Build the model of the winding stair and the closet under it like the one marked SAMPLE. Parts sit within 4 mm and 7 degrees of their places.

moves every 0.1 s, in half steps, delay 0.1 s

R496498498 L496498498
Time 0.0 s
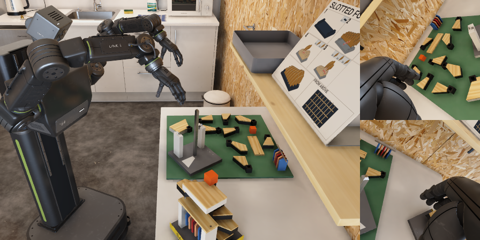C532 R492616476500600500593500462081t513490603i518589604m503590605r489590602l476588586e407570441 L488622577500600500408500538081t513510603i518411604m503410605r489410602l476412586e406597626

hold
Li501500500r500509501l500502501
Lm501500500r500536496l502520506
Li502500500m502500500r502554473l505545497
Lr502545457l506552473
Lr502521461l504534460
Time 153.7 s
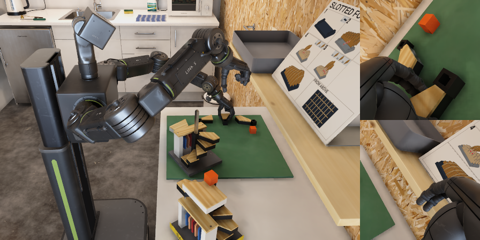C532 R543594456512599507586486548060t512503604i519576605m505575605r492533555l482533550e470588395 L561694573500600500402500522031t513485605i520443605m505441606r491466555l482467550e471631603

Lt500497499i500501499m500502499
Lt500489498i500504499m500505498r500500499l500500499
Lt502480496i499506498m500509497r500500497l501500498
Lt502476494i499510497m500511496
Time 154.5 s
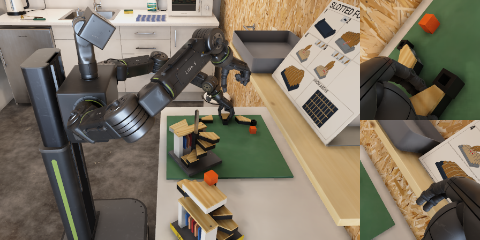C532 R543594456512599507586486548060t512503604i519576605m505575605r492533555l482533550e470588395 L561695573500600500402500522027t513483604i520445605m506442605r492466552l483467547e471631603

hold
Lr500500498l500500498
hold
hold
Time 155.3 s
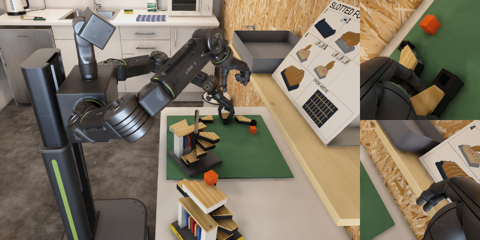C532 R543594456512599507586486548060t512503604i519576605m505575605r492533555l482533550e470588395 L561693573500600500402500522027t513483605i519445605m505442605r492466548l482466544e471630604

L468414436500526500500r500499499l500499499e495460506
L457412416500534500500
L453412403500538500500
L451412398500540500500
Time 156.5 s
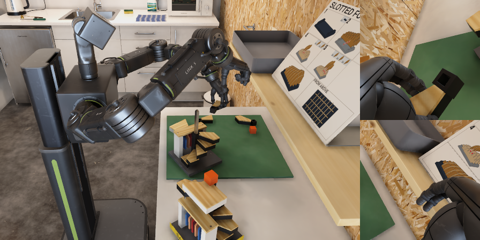C532 R543594456512599507586486548060t512503604i519576605m505575605r492533555l482533550e470588395 L543653531500600500429500571027t513483605i519445605m505442605r492465547l482465543e473613600

L450414399500542500500e530462445
L450414399500540500500e530462439
L450414399499540502500e529460434
L450414399497540501500e528464429
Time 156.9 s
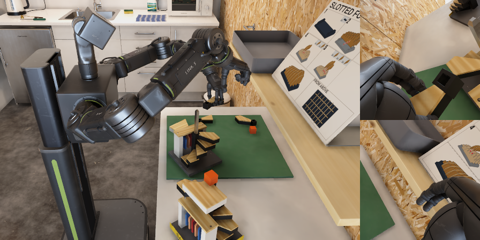C532 R543594456512599507586486548060t512503604i519576605m505575605r492533555l482533550e470588395 L536639515500600501447499585027t513483605i519445605m505442605r492465547l482465543e478607592

L453430407497540501500
L458452419497540501500
L471486444500532500500
L483520470500522500500
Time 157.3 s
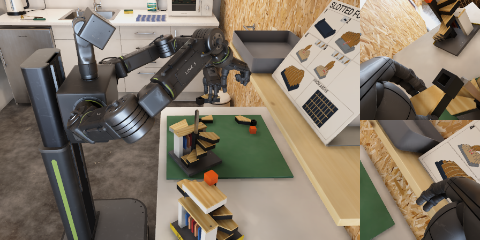C532 R543594455512599507586486548060t512503604i519576605m505575605r492533555l482533550e470588395 L528627499499600500468500595027t513483605i519445605m505442605r492465547l482465543e483602581

L492530489
L496524498
hold
hold
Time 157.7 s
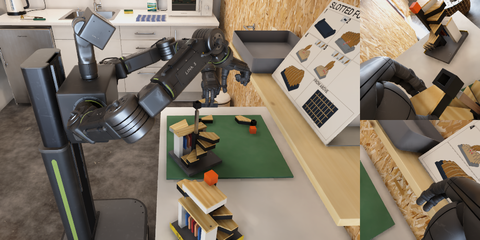C532 R543594455512599507586486548060t512503604i519576605m505575605r492533555l482533550e470588395 L527630495499600500477500597027t513483605i519445605m505442605r492465547l482465543e485605578

Lt500478494r499499500
hold
hold
hold
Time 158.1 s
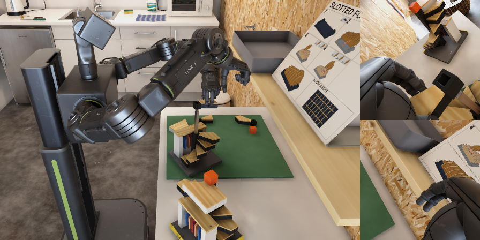C532 R543594455512599507586486548060t512503604i519576605m505575605r492533555l482533550e470588395 L527631495499600500477500597027t513483605i519445605m505442605r491464547l482465543e485605578

L496500503
hold
L498500504
hold
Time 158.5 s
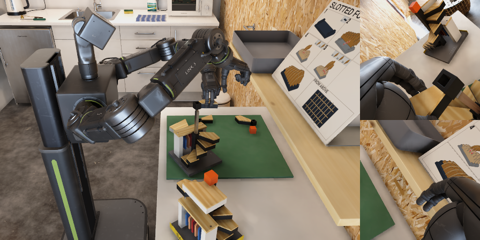C532 R543594455512599507586486548060t512503604i519576605m505575605r492533555l482533550e470588395 L527631495499600500477500597027t512483604i519445605m505442606r491464547l482465543e485605578

hold
hold
hold
Lt502478494
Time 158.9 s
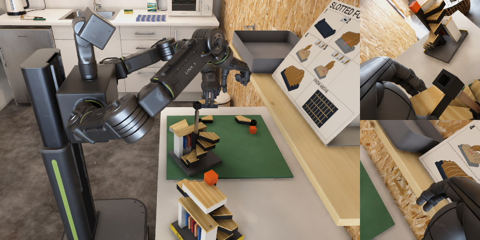C532 R543594455512599507586486548060t512503604i519576605m505575605r492533555l482533550e470588395 L527631495499600500477500597027t512483604i519445605m505442606r491464547l482465543e485605578

hold
L496504505498498499500
L497510505498496499500
L497516505
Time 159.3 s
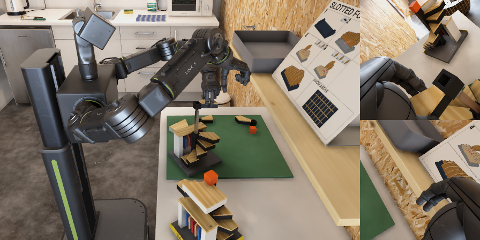C532 R543594455512599507586486548060t512503604i519576605m505575605r492533555l482533550e470588395 L527631495499600500477500597027t512483605i519445605m505442606r491464547l482465543e485605579

L498518504
L496518503
L496516503
hold
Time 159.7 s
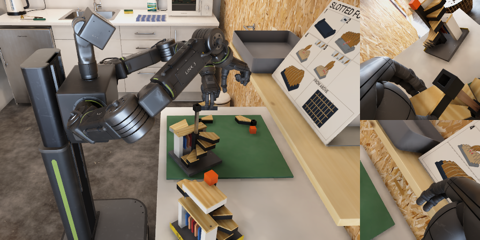C532 R543594455512599507586486548060t512503604i519576605m505575605r492533555l482533550e470588395 L527634495500600500475500597027t512483605i519445605m505442606r491464547l482465543e484607580

L497506501
L497502501
hold
hold
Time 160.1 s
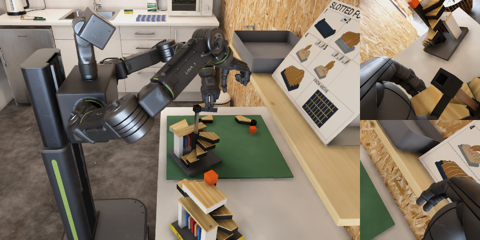C532 R543594455512599507586486548060t512503604i519576605m505575605r492533555l482533550e470588395 L527636496500600499475500597027t512483605i519445605m505442606r491464547l482465543e485607580

hold
L496498500502502492500
L496502500505504485500e497490501
L494518499505504485500
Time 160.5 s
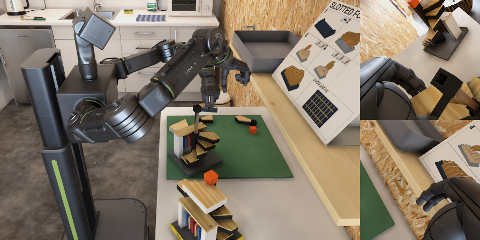C532 R543594455512599507586486548060t512503604i519576605m505575605r492533555l482533550e470588395 L527636496500600500475500597027t512483605i519445605m505442606r491464547l482465543e484607580

L496538500503502488500
L497556501
L497566501t503478494i499511496
L497572501e504530506
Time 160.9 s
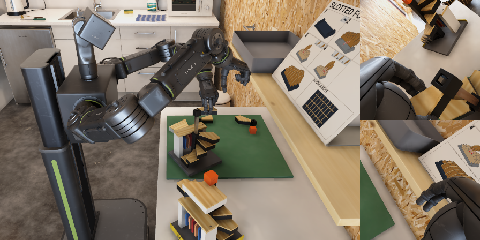C532 R543594455512599507586486548060t512503604i519576605m505575605r492533555l482533550e470588395 L527640495507600502477500597027t513483605i519445605m505442605r491464547l482465543e484608582

L497572501e505532503
L497570501e502528505
L497566501
L497554501499500502500
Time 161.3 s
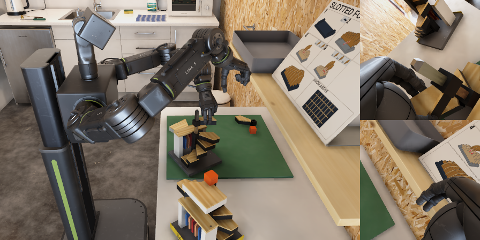C532 R543594455512599507586486548060t512503604i519576605m505575605r492533555l482533550e470588395 L527652495508600502477500597026t513483605i520446605m505443605r491464547l482465543e485613583

L497540501
L497522501
hold
hold
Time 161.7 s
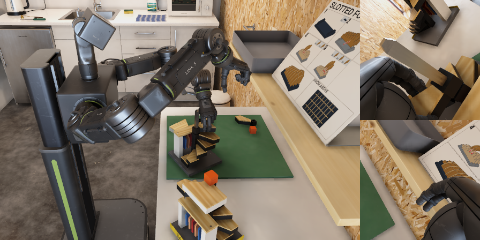C532 R543594455512599507586486548060t512503604i519576605m505575605r492533555l482533550e470588395 L527660495507600502477500597026t513483605i520446605m505443605r491464547l482465543e485617583

L497500501
hold
hold
hold
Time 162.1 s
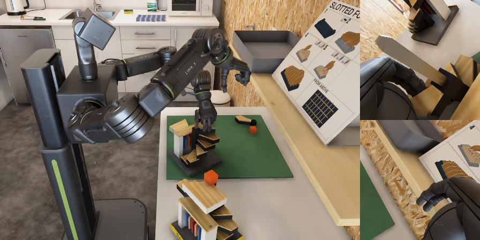C532 R543594455512599507586486548060t512503604i519576605m505575605r492533555l482533550e470588395 L527660495507600502477500597026t513483605i520446605m505443605r491464547l482465543e485617583

hold
hold
hold
L497500501t501482496i499508498m500509497
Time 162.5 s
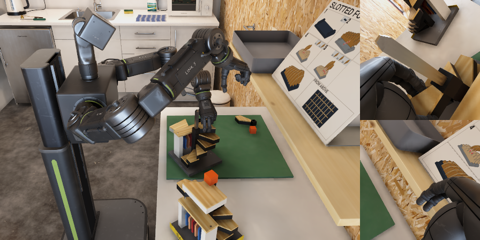C532 R543594455512599507586486548060t512503604i519576605m505575605r492533555l482533550e470588395 L527660495507600502477500597026t513483605i520446605m505443605r491464547l482465543e485617583

Lt500493499i500503499m500504499
Lt500501500i500499500m500499500
L497496501t500501500i500499500m500499500
L497478501t500501500i500498500m500498500
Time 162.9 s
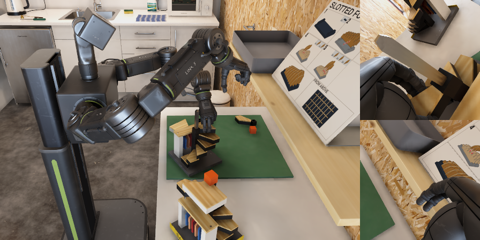C532 R543594455512599507586486548060t512503604i519576605m505575605r492533555l482533550e470588395 L527661495507600502477500597028t513484605i520445605m505442606r491464547l482465543e485617583

L498456504t500502500i500498500m500498500
L501434518499500502500t500504500i500494500m500494500r500500501l500500501
L503428537499498502500t500509500i500487500m500490500l501502502
L509460570500498504500t500512500i500483500m500486500r500502505l501502503e479492541
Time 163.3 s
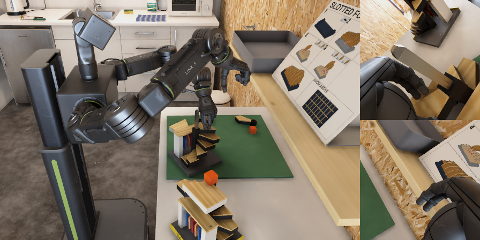C532 R543594455512599507586486548060t512503604i519576605m505575605r492533555l482533550e470588395 L527655496507600502477500597034t513487605i520442605m505439606r491464547l482465543e485615583

L513504601500496504500t500515500i500481500m500483500r500501503l500501502e466510564
L517542620i500486500l500501503
L519560630499496502500m500492499r501501503l500500504
L518562632499498502500
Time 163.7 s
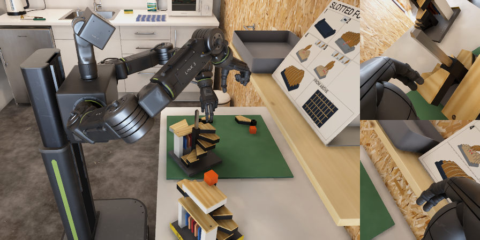C532 R543594455512599507586486548060t512503604i519576605m505575605r492533555l482533550e470588395 L528653509504600501475500597069t513502605i520420606m505421606r491465551l482467546e480615592

L518562632498496504500r500501503
L516562631e452536557
L516562631500496504500r500500501
L519562630r500500501
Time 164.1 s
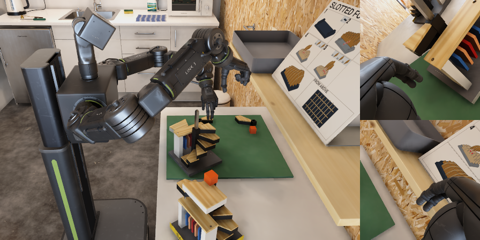C532 R543594456512599507586486548060t512503604i519576605m505575605r492533555l482533550e470588395 L531663531503600500474501596074t513504605i520418606m505418605r492467554l482467550e471623603

L517562629501498503500
L517562629501498503500
L517560625501496503500
L515550606
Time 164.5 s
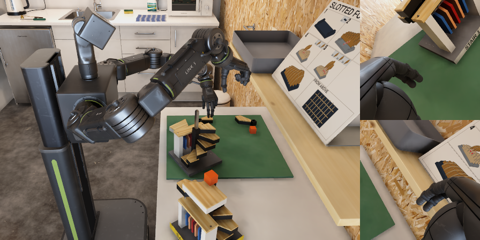C532 R543594456512599507586486548060t512503604i519576605m505575605r492533555l482533550e470588395 L534673552501600500472500596074t513504605i520418606m505418605r492467555l482467550e464628610

L510538582e490514507
L504522548e496504503
hold
hold
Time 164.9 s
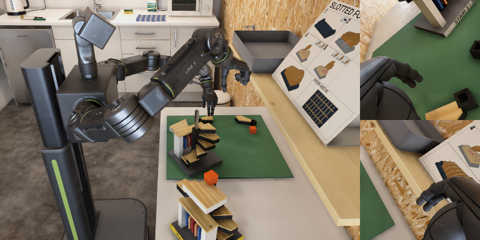C532 R543594456512599507586486548060t512503604i519576605m505575605r492533555l482533550e470588395 L536681567500600500471500596074t513504605i520418606m505418605r492467555l482467550e461631612

L499498502
hold
hold
hold
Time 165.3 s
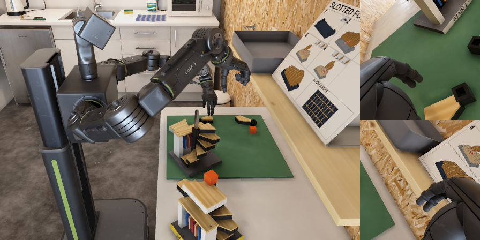C532 R543594456512599507586486548060t512503604i519576605m505575605r492533555l482533550e470588395 L536681568500600500471500596074t513504605i520418606m505418605r492467555l482467550e461631612

hold
hold
L499518497t500496500i500504500m500505500
L497536496
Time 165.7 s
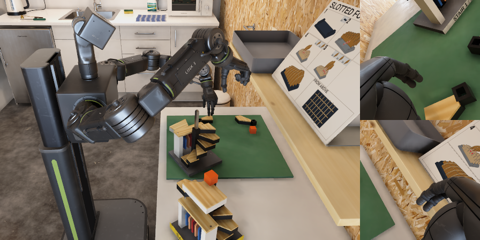C532 R543594456512599507586486548060t512503604i519576605m505575605r492533555l482533550e470588395 L536681568500600500471500596074t513504605i520418606m505418605r492467555l482467550e461631612

L497556496i500504500m500505500
L496562498t499497500i500504500m500505500
L498558499t499497500i500504500m500505500
L498548499t500497500i500504500m500505500
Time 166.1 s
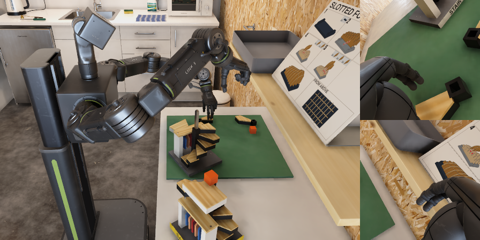C532 R543594456512599507586486548060t512503604i519576605m505575605r492533555l482533550e470588395 L536688568500600500471500596064t513500605i520423606m505423605r492467555l482467550e461634611

L498530499500500500500t500497500i500504500m500505500
Lt500497500i500504500m500505500
Lt500497500i500504500m500505500
Lt500497500i500504500m500505500
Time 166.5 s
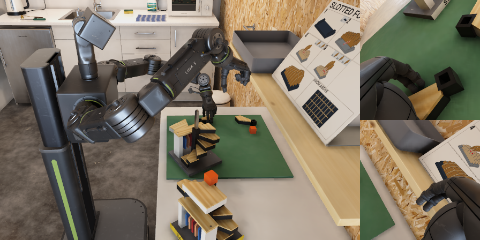C532 R543594456512599507586486548060t512503604i519576605m505575605r492533555l482533550e470588395 L536695568500600500471500596055t513496605i520428606m505430605r492467555l482467550e462637610

Lt500497500i500505500m500505500
Lt500497500i500504500m500505500
Lt500497500i500505500m500505500
Lt500497500i500505500m500505500
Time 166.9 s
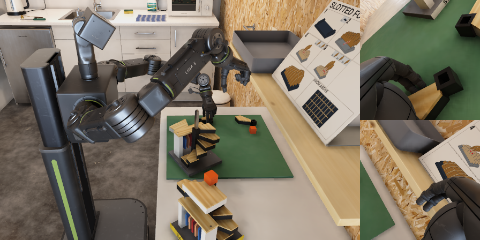C532 R543594456512599507586486548060t512503604i519576605m505575605r492533555l482533550e470588395 L536695568500600500471500596046t513493605i520433606m505436605r492467555l482467550e462637610

Lt500497500i500506500m500505500
Lt500496500i500506500m500505500
Lt500496500i500506500m500505500
Lt500495500i500506500m500505500
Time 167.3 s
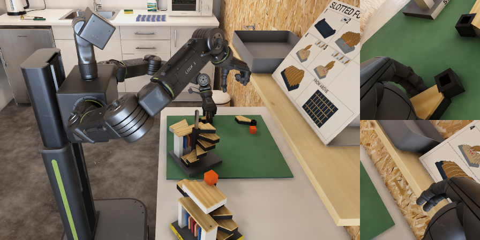C532 R543594456512599507586486548060t512503604i519576605m505575605r492533555l482533550e470588395 L536695568500600500471500596036t513489605i520440606m505442605r492467555l482467550e462637610

Lt500499500i500506500m500501500
Li500506500
Li500506500
Lt500497499i500502499m500501499
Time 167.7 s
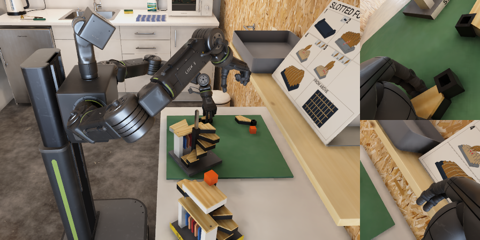C532 R543594456512599507586486548060t512503604i519576605m505575605r492533555l482533550e470588395 L536695568500600500471500596031t513488605i520446606m505444606r492467555l482467550e462637610

Lt500489499i499503499m500504499r500499499
Lt501483497i499505498m500507498r500500498l501500498
Lt501481496i499507497m500508497r500500497
Lt501483497i499508497
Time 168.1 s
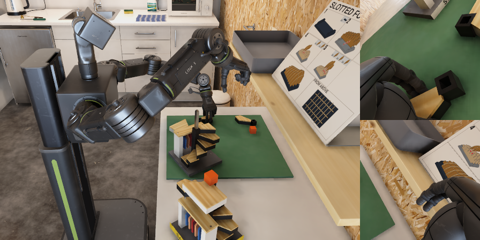C532 R543594456512599507586486548060t512503604i519576605m505575605r492533555l482533550e470588395 L536695568500600500471500596028t513486605i520448606m505444605r492466554l482467549e462637610

Lt501482497i499510497m499510497r500500498l500500498
Lr500500498
Lt501481496m499510496r500500498l500500498
Lr500500498
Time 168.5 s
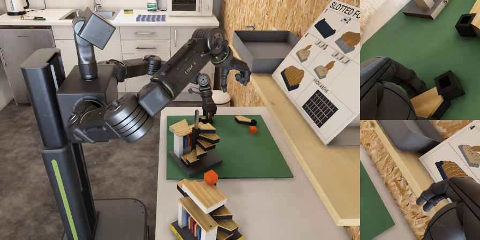C532 R543594456512599507586486548060t512503604i519576605m505575605r492533555l482533550e470588395 L536695568500600500471500596027t513486605i520449605m505445605r492467552l482467547e462637610

Lt502479495i498509497m500510496r500500498l501499498
Lr500499498
L499498497l500499498
Lt502478495i498510497
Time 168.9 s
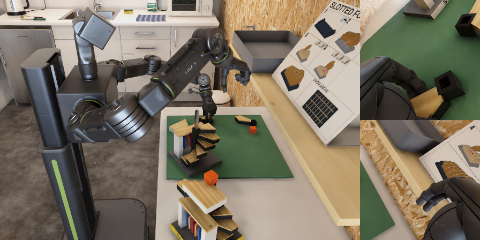C532 R543594456512599507586486548060t512503604i519576605m505575605r492533555l482533550e470588395 L536695568500600500471500596026t513486605i520449605m506445605r492467549l482466545e462637610

Li498510496m499511496r500499499
Ll500499499
Lt502477495i498511496
Lt502477494r499499499
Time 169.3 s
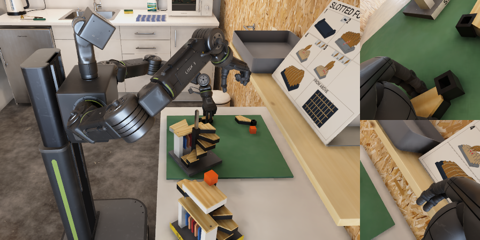C532 R543594456512599507586486548060t512503604i519576605m505575605r492533555l482533550e470588395 L536695567500600500471500596026t513486605i520449605m505445605r492465548l482465543e462637610

Lm500511495
hold
L498494499
L498478499
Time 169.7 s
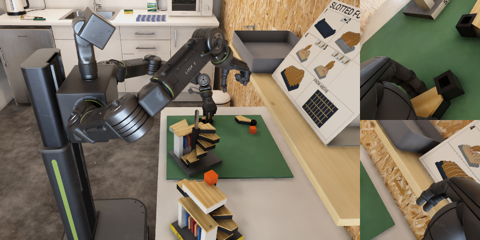C532 R543594456512599507586486548060t512503604i519576605m505575605r492533555l482533550e470588395 L536695567500600500471500596026t513485605i520449605m506445605r491465547l482465543e462637610

L496458494500498500500
L493434477500494500500e499466506
L489416453500490500500
L485406429500488500500
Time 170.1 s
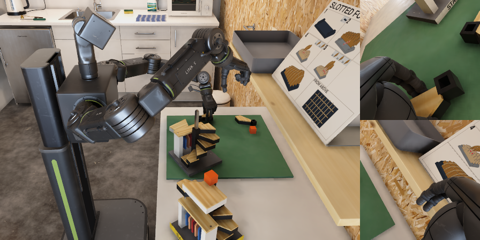C532 R543594456512599507586486548060t512503604i519576605m505575605r492533555l482533550e470588395 L536690566500600500470500595026t513485604i520449605m506445605r491464547l482465543e462635611

L481402414500484500500
L480402405500482500500
L479404402500480500500
L478404400500480500500
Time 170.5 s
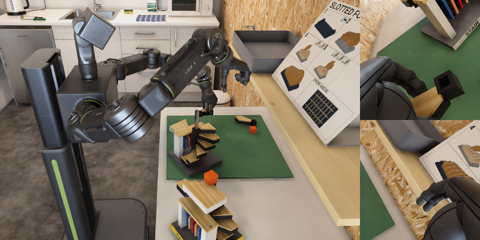C532 R543594456512599507586486548060t512503604i519576605m505575605r492533555l482533550e470588395 L534675554500600501462499593026t513485604i520449605m506445605r491464547l482465543e462628611

L478404400498482499500e531450472
L478404401497482501500e533446467
L478404401497482501500e532444464
L478406401499480502500e536442455
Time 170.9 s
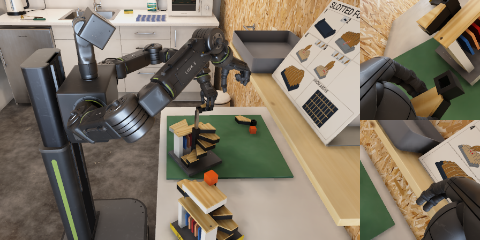C532 R543594456512599507586486548060t512503604i519576605m505575605r492533555l482533550e470588395 L531659538500600501452499588026t513485604i520449605m506445605r491464547l482465543e466620608

L479406402500480500500e537440449
L478406400500480500500e536434442
L478404400498480499500
L478404401498480499500
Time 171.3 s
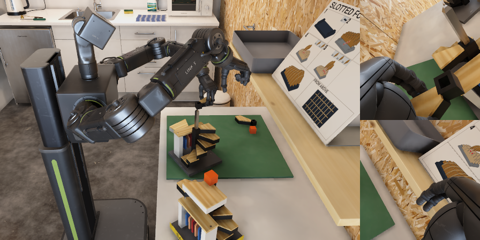C532 R543594456512599507586486548060t512503604i519576605m505575605r492533555l482533550e470588395 L528644522499600501443499582026t513485604i520449605m506445605r491464547l482465543e472610600

L478408404498480499500
L479426408500480500500
L482450419500482500500
L488490446500486500500
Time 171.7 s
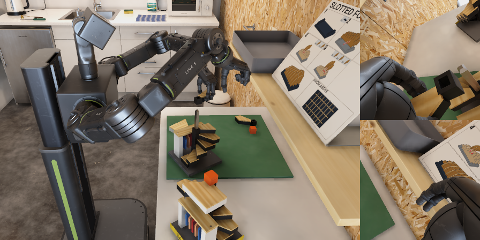C532 R543594456512599507586486548060t512503604i519576605m505575605r492533555l482533550e470588395 L526629506499600500434499575026t513485604i520449605m506445605r491464547l482465543e477599589

L493520472
L494528493498496499500
Lt501477494r500499500
hold
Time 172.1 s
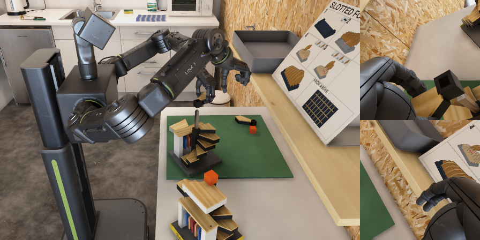C532 R543594455512599507586486548060t512503604i519576605m505575605r492533555l482533550e470588395 L525630498499600500429499571026t513485604i520449605m506445605r491464547l482465543e479597584

hold
hold
hold
L499498502
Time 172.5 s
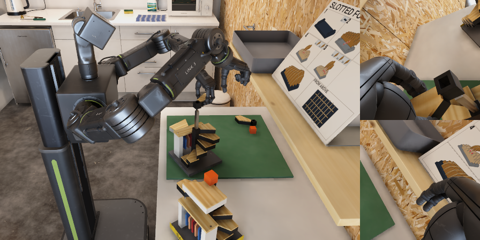C532 R543594455512599507586486548060t512503604i519576605m505575605r492533555l482533550e470588395 L524631499499600500429500571026t513485604i520449605m506445605r491464547l482465543e479598584

L498498504e498494499
L498498504
hold
hold
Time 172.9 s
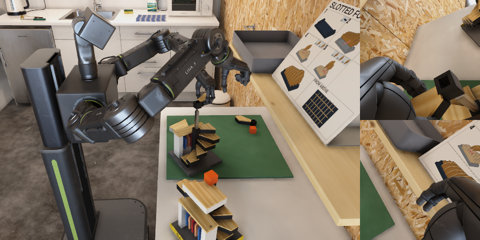C532 R543594455512599507586486548060t512503604i519576605m505575605r492533555l482533550e470588395 L524630499500600500429500571026t513485604i520449605m506445605r491464547l482465543e479597584

hold
hold
hold
hold
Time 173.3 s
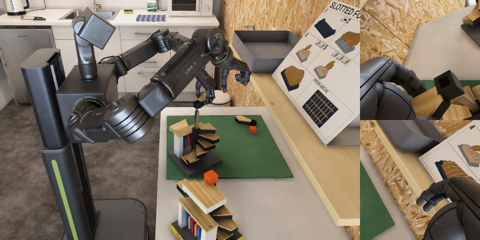C532 R543594455512599507586486548060t512503604i519576605m505575605r492533555l482533550e470588395 L524630499500600500429500571026t513485604i520449605m506445605r491464547l482465543e479597584

hold
hold
L497506501503498499500
L496514503
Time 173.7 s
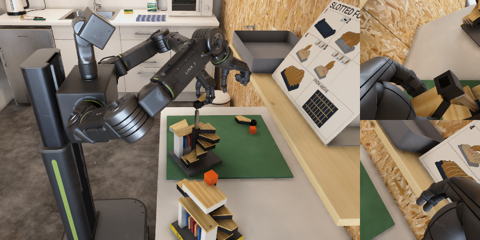C532 R543594455512599507586486548060t512503604i519576605m505575605r492533555l482533550e470588395 L524630499500600500429500571026t513485604i520449605m506445605r491464547l482465543e479597584

L496520503504498497500
L496522503
L497522501t501477495m499512495
L497520501
